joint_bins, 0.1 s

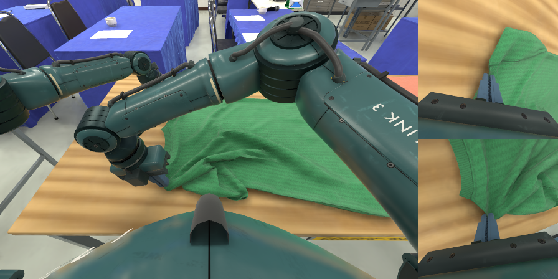R joints 103 -20 -109 83 105 -85 99, 318 120 827, 5 -28 -96, -1 -96 28, 2. L joints 88 29 -97 66 103 -57 29, 627 122 830, 23 -38 -89, -10 -92 37, 3. Torso joints 297. Base. Head 0 48. Camera 108 0 1223, 67 0 -74, 0 -100 0

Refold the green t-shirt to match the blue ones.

128 128 128 128 128 128 128 19 128 128 128 128 128 128 128 20 128 128 128 128 128 128
